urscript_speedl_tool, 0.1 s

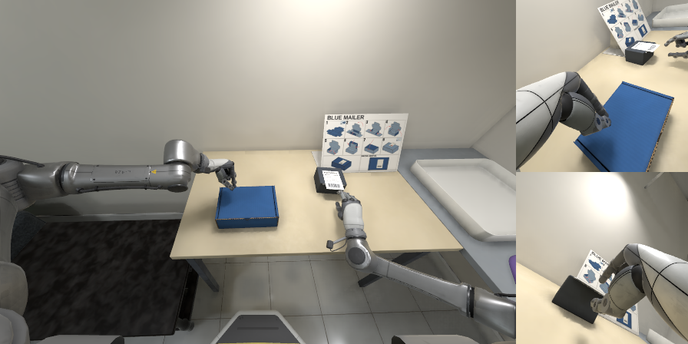R 335 587 426, 8 47 88, 5 -88 47, 19, tips 15 26 134, 17 75 135, 7 47 80, -11 43 71. L -97 505 429, 29 94 -18, -54 0 -84, 0, tips 17 -43 134, 18 -56 136, 7 -47 79, -10 -44 70. Base. Head 0 45. Camera 667, 0 71 71, 100 0 0

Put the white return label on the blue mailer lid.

speedl(in_tool([0.002, 0.018, 0.035, 0.00, 0.00, 0.00]), a=5) # right
rq_move(208) # right
set_thumb([0.000, 0.000, 0.000]) # right
set_index([0.000, 0.000, 0.000]) # right
set_middle([0.000, 0.000, 0.000]) # right
set_ring([0.000, 0.000, 0.000]) # right
speedl(in_tool([0.000, 0.000, 0.000, 0.00, 0.00, 0.00]), a=5) # left
rq_move(255) # left
set_thumb([0.000, 0.000, 0.000]) # left
set_index([0.000, 0.000, 0.000]) # left
set_middle([0.000, 0.000, -0.013]) # left
set_ring([0.000, 0.000, -0.015]) # left
set_base([0.000, 0.000, 0.00])
set_head([0.00, 0.00])
